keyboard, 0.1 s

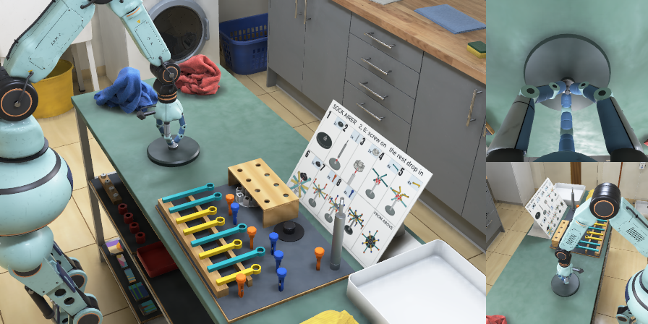R -232 1107 1753, 0 100 1, 6 -1 100, 11, tips 0 -11 145, 7 10 146, -17 8 148. Base. Camera 1158, 0 56 83, 100 0 0

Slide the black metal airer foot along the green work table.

> r14 z30 thumb 0 -1 0 index -1 -1 1 middle -1 2 -1
